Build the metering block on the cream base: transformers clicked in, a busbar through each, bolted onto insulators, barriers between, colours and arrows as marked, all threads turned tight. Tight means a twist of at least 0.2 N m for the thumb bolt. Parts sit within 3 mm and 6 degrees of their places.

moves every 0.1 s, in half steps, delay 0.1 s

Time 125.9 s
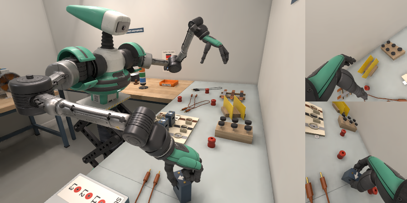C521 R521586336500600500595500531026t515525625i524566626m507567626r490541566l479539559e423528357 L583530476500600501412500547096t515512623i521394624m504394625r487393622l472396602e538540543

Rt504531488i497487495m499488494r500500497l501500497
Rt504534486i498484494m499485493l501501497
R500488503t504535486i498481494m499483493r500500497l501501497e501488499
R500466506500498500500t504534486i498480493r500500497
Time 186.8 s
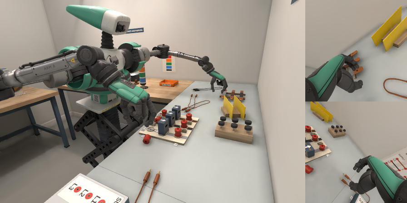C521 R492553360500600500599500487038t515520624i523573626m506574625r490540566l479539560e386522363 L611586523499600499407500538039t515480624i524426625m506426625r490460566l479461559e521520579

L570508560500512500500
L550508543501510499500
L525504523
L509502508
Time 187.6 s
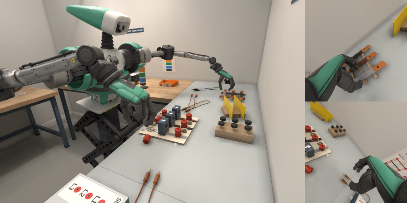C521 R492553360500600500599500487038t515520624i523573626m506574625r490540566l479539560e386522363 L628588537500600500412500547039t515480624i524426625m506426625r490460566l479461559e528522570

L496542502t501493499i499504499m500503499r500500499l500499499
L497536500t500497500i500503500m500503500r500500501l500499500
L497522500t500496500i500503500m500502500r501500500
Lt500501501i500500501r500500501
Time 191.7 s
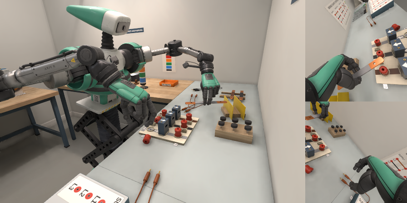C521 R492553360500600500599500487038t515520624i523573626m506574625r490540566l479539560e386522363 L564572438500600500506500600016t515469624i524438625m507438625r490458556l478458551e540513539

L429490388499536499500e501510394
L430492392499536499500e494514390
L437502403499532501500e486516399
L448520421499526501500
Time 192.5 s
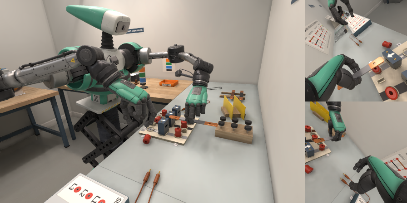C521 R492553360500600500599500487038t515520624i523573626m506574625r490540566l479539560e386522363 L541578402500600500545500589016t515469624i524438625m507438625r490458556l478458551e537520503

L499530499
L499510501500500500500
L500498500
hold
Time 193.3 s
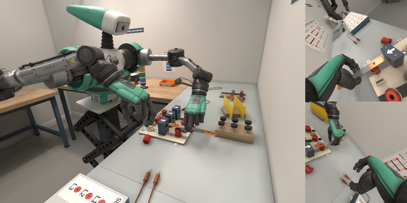C521 R492553360500600500599500487038t515520624i523573626m506574625r490540566l479539560e386522363 L540585401501600500546500589016t515469624i524438625m507438625r490458556l478458551e537524501

L481504510
L479500511
L479498511
L479500511501500501500t502490497m499506497r500499500
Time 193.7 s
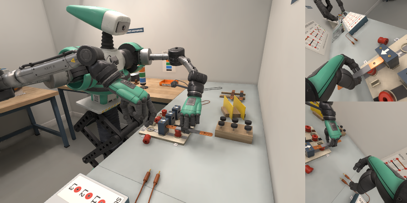C521 R492553360500600500599500487038t515520624i523573626m506574625r490540566l479539560e386522363 L537587403503600498546501589016t515469624i524438625m507438625r490458556l478458551e538523505

L482500511
L489500506501500501500
hold
hold
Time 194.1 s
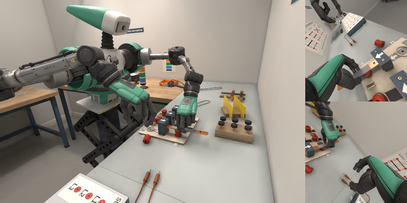C521 R492553360500600500599500487038t515520624i523573626m506574625r490540566l479539560e386522363 L533588405503600498546500589016t516469624i524438625m506438625r490457556l478458551e539522507

hold
Lt501495499i500503499m500503499
Lt500499500i500500501m500501500
Lt500501500i500499500m500499500
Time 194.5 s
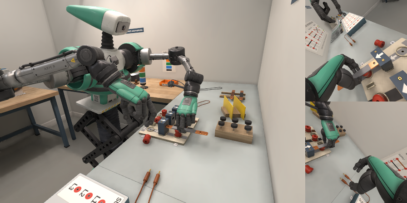C521 R492553360500600500599500487038t515520624i523573626m506574625r490540566l479539560e386522363 L533588405502600499546500589016t516470624i524438625m506438625r490457556l478458551e538522506

Lt500501500i500498500m500498500
Lt500502499i500498499m500497499
L499500501t500503500i500497500m500497500
Lt500504500i500495500m500495500r500501502l500502503
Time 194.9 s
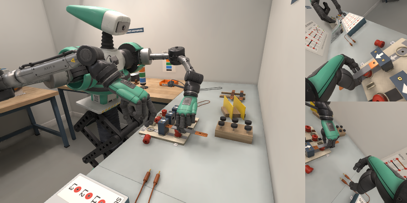C521 R492553360500600500599500487038t515520624i523573626m506574625r490540566l479539560e386522363 L533588405502600499546500589021t516472624i524436625m506436624r490457556l478458551e538522506

Lr500502506l500501503
Li500497500r500501505l501502506
Lr500501503l501501503
L510500495m500499501r500500502
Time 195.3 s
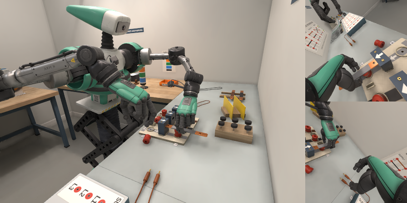C521 R492553360500600500599500487038t515520624i523573626m506574625r490540566l479539560e386522363 L533588405502600499546500589029t516475624i524431625m506432625r490459561l478460555e539522507

L525500487r500500502l500500502
L540502479t499501500r500500502
L551502473501500501500r500500502
L557502473r500500502l500500502
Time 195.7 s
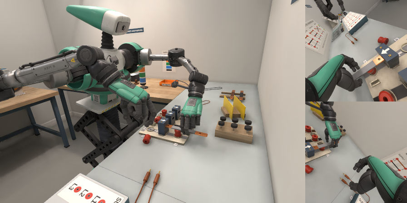C521 R492553360500600500599500487038t515520624i523573626m506574625r490540566l479539560e386522363 L539588402502600499546500589030t515475624i524431625m506431626r490459563l478460558e538524504

L558502471500498503500e476516449
L552502474e474512448
L541502478r500501501l501501501e475510450
L529502486
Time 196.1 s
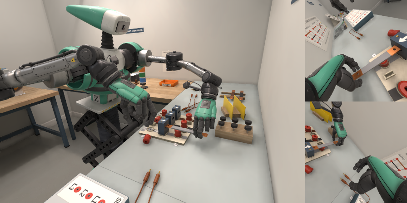C521 R492553360500600500599500487038t515520624i523573626m506574625r490540566l479539560e386522363 L550589396500600499545501589030t515476624i524431625m506431626r490459565l478460559e533528494

hold
hold
L500500500500500500500
hold
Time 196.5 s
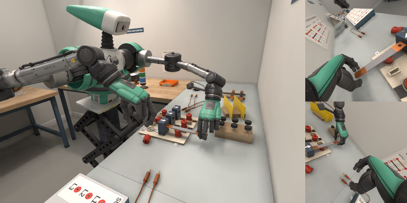C521 R492553360500600500599500487038t515520624i523573626m506574625r490540566l479539560e386522363 L553589395500600499545501589030t515476624i524431625m506431626r490460566l479461560e530529489

hold
hold
Lt500495500i500505500m500506500
hold
L499498501i500505500m500506500
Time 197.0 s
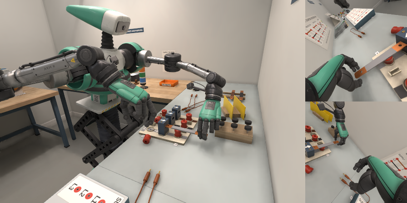C521 R492553360500600500599500487038t515520624i523573626m506574625r490540566l479539560e386522363 L553589395500600499545501589029t515475624i524432625m506432626r490460566l479461560e530529489

Lt500496500i500505500m500505500
Lt500496500
Lm500501499
Lt500497499i499501499m500502498l500500499
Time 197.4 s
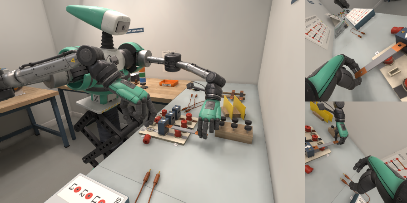C521 R492553360500600500599500487038t515520624i523573626m506574625r490540566l479539560e386522363 L553589395500600499545501589018t515471625i524438626m506438626r490460566l479461560e530529489

Lt501493498i499503499m500504498r500500498l500500498
Lt501489497i499505498m500506498r500500497l501500497
Lr500500497
L492498503t501489497i499506498m499506498r500500497l501499497
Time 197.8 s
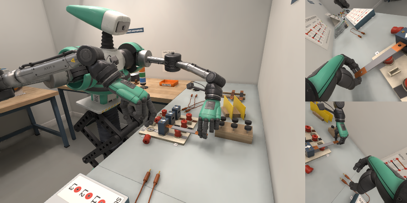C521 R492553360500600500599500487038t515520624i523573626m506574625r490540566l479539560e386522363 L553589395500600499545501589016t515470624i524439625m507439625r490460564l479461558e530529489

L478498510500502500500r500500497
L467498516i499505499r500500497l500500498
L464498519501502501500m500506498r500500497l500500498
L463498520
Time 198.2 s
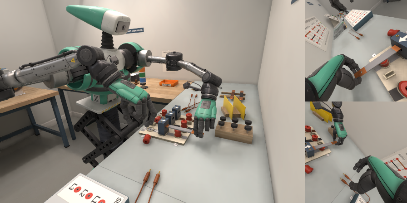C521 R492553360500600500599500487038t515520624i523573626m506574625r490540566l479539560e386522363 L548589397500600499546501589016t515469624i523439625m506439625r490460560l479461555e533528493

L463500520r500499497l500499498
L463498518e514484529
L464498519
L464496519r499499499l500499499
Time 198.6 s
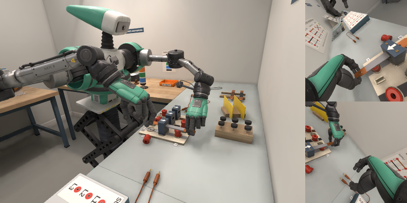C521 R492553360500600500599500487038t515520624i523573626m506574625r490540566l479539560e386522363 L541588401500600500546500589016t515470624i523439625m506439625r491459557l479460553e536526500

L466492520
L466492517
L470498516r500499499l500499499
L479500511500500500500
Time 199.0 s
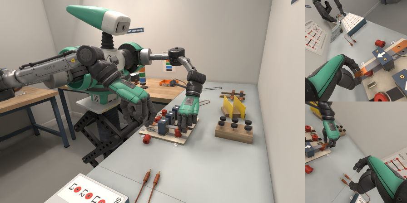C521 R492553360500600500599500487038t515520624i523573626m506574625r490540566l479539560e386522363 L534587404500600500546500589016t515470624i523439625m506439625r490459557l478459552e538524505

L489500506
hold
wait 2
L499500499500504500500
L499500499500506500500
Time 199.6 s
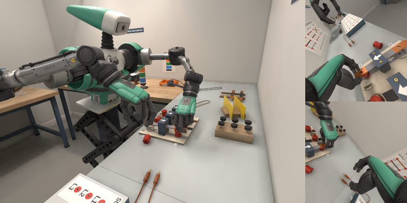C521 R492553360500600500599500487038t515520624i523573626m506574625r490540566l479539560e386522363 L532587406500600500546500589016t515470624i523439625m506439625r490458556l478458551e539523507

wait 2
Lt500492498i500504499m500504499r500499500
Lt500497500i500501500m500501500
Lt500501500i500499500m500499500r500501500
Lt500501500i500499500m500499500r500501500
Lt500502500i500498500m500498500
Lt500502500i500497500m500497500
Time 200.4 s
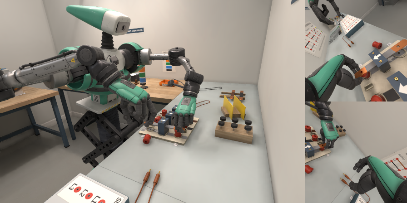C521 R492553360500600500599500487038t515520624i523573626m506574625r490540566l479539560e386522363 L532588405500600500549500587019t515472625i524437626m506438626r490458556l478458551e538524506

Lt500505500i500494500m500493500r500500501l500501501
Lt500504500r500502503
Lt500502500r500501506l501502505
Lr500501504l501501503
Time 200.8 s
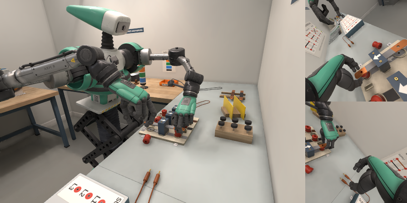C521 R492553360500600500599500487038t515520624i523573626m506574625r490540566l479539560e386522363 L532588405500600500549500587029t515476625i524432626m506431626r490459558l478459552e538524506

L499496501r500500503l501502504
L500476503r500500502l500501504
L505456507500498500500r500500502e502470510
L518450522500492500500r500500502
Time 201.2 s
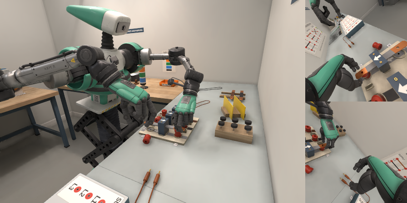C521 R492553360500600500599500487038t515520624i523573626m506574625r490540566l479539560e386522363 L532585405500600500549500587030t515476625i524431626m506431626r490460563l479461557e539523507

L535458539500486500500r500500502l500500502
L557474565500476500500r500500502
L576486587500468500500r500500502e511480593
L585494597500464500500e505480599
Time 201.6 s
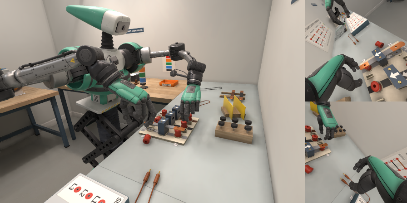C521 R492553360500600500599500487038t515520624i523573626m506574625r490540566l479539560e386522363 L540577415500600500537500593030t515476625i524431626m506431626r490460565l478461560e540517516

L585494600500464500500e499486594
L585494600501464501500e494494591
L586494599501464501500e488492586
L586496599501464501500
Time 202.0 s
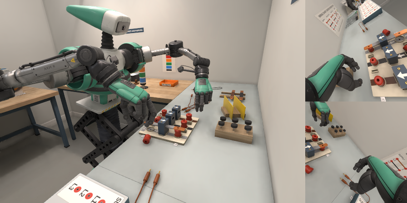C521 R492553360500600500599500487038t515520624i523573626m506574625r490540566l479539560e386522363 L558576436500600500512500599030t515476625i524431626m506431626r490460566l478461560e541514536

L586494599501464499500
L586494599501464499500
L586494599500464500500e478500561
L586494599500464500500e479496551
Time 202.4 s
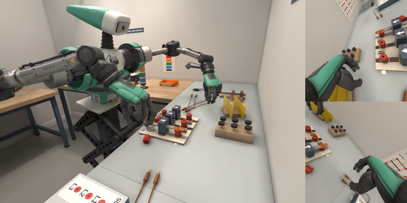C521 R492553360500600500599500487038t515520624i523573626m506574625r490540566l479539560e386522363 L576575456500600500486500599030t515476625i524431626m506431626r490460566l478461560e537514552

L585494597501464499500
L586494599501464499500
L586492599500464500500
L586494599500464500500
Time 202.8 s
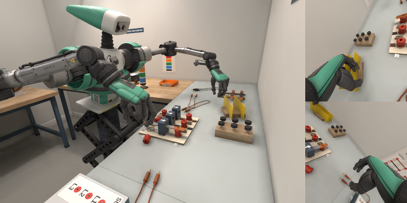C521 R492553360500600500599500487038t515520624i523573626m506574625r490540566l479539560e386522363 L593574476500600500461501592030t515476625i524431626m506431626r490460566l478461560e533515562

L585494597501464501500e492500515
L585494597503464500500e497498506
L587492597501464499500e499498501
L586492599501464499500e501498496
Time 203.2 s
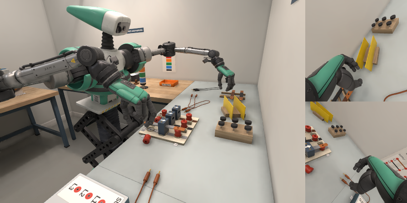C521 R492553360500600500599500487038t515520624i523573626m506574625r490540566l479539560e386523363 L611573496500600500439500579030t515476625i524431626m506431626r490460566l478461560e531516565

L585496600500464500500e506500487
L583498596501464499500
L581500592501464499500
L572514578501470499500
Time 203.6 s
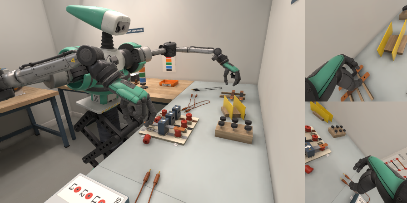C521 R492553360500600500599500487038t515520624i523573626m506574625r490540566l479539560e386522363 L628572517500600500421500561030t515476625i524431626m506431626r490460566l478461560e532516563

L559530563501476499500
L539548543501484499500
L524558527501488499500
L513560512
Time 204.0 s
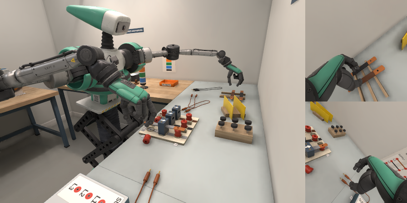C521 R492553360500600500599500487038t515520624i523573626m506574625r490540566l479539560e386522363 L639579529500600500412500548030t515476625i524431626m506431626r490460566l478461560e536521555

L506552505
L501530501499500499500
L500510500
hold
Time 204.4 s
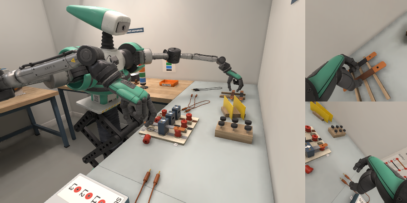C521 R492553360500600500599500487038t515520624i523573626m506574625r490540566l479539560e386522363 L640588530500600500412500547030t515476625i524431626m506431626r490460566l478461560e538526551

hold
hold
hold
L497516503
L495532506501498501500
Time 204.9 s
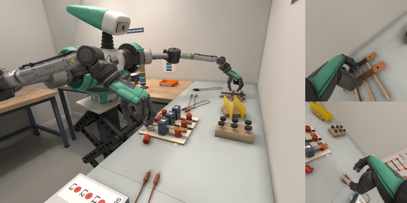C521 R492553360500600500599500487038t515520624i523573626m506574625r490540566l479539560e386522363 L640588530500600500412500547030t515476625i524431626m506431626r490460566l478461560e538526551

L495542506
L497538500
L499522499
hold
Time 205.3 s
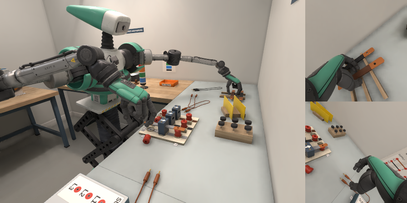C521 R492553360500600500599500487038t515520624i523573626m506574625r490540566l479539560e386522363 L639596531499600500411499546030t515476625i524431626m506431626r490460566l478461560e538529551

hold
L499500501
Lt500496500i500504500m500504500
Lt500494500i500506500m500506500
Li500507500m500506500
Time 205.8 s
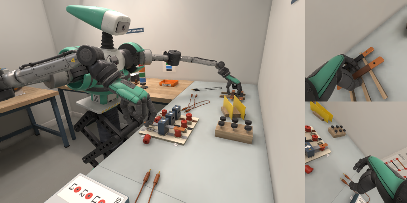C521 R492553360500600500599500487038t515520624i523573626m506574625r490540566l479539560e386522363 L639596531500600500411499546026t515474625i524433626m506432626r490460566l478461560e538530551

Lt500495500i500506500m500506500
Lt500497499i500503499m500502499
Lt500493498i499504498m500503498r500500499l501499498
Lt501489497i499505498m500504498r500500497
Lt501488496m500505498l501499497
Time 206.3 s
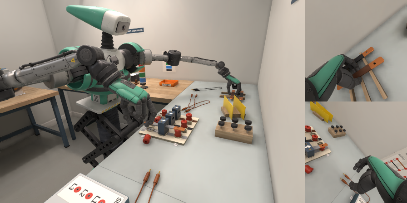C521 R492553360500600500599500487038t515520624i523573626m506574625r490540566l479539560e386522363 L639596531500600501411499546017t515470624i524438625m506438625r490460565l479461559e538530551

L500494500t501489497i499506499r500500497
L499474499t501489497m499505498r500500497l500500498e498478509
L497452497500498500500i499507498m499506498r500500497l500500498
L490438491499494499500r500500497l500500498
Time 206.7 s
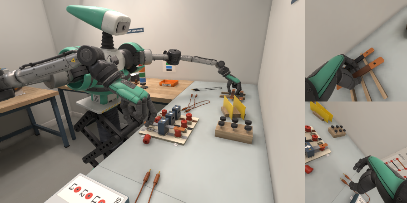C521 R492553360500600500599500487038t515520624i523573626m506574625r490540566l479539560e386522363 L639593531500600501411499546016t515469624i524438626m506438625r490460562l479460556e537529551

L478438480500490500500
L458444465500482500500i499506498m500505498r500499497l500499498
L439454448500474500500
L421466432500466500500
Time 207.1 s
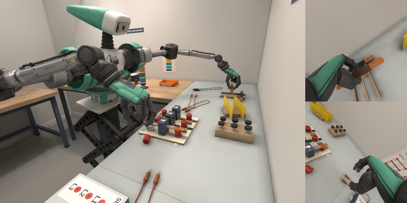C521 R492553360500600500599500487038t515520624i523573626m506574625r490540566l479539560e386522363 L633582525500600500407500537016t515469624i524439625m506438625r490459559l479460554e534519560

L412474421500462500500r499499498l500499498
L406478416500460500500
L405480415499458501500
L403480413499456501500r500498499l500500499
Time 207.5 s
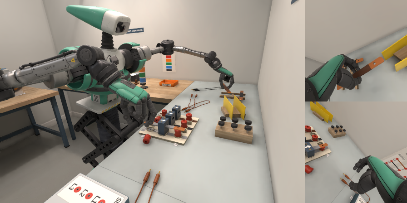C521 R492553360500600500599500487038t515520624i523573626m506574625r490540566l479539560e386522363 L615577510500600500401500511016t515469624i524439625m506438625r490458556l478458552e528512568

L403480413499456501500
L402480412500456500500
L402482412501456501500e528468436
L402482412500456503500e530464422
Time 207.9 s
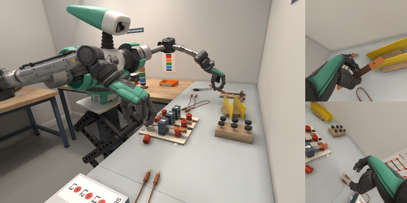C521 R492553360500600500599500487038t515520624i523573626m506574625r490540566l479539560e386522363 L596573493501600499402501481016t515469624i524439625m506438625r490457556l478458551e530509564

L400482413500456503500e529468411
L399482412500456503500e526472402
L400484413500458503500e520470391
L406486416500460503500e512474390
